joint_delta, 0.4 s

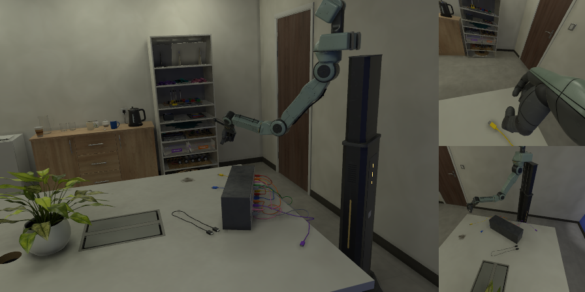R joints -10 34 70 -35 -80 89, 800 10 991, 34 11 -93, 29 -96 0, 17, tips 22 31 129, 23 82 130, 8 53 89, -13 48 79. Torso joints 761. Base. Camera -638 1734 1574, 63 -73 -26, -77 -64 -5

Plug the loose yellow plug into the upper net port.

R500501508501493495501t500499500i500500500m500500500r500500500 T457 B500500500
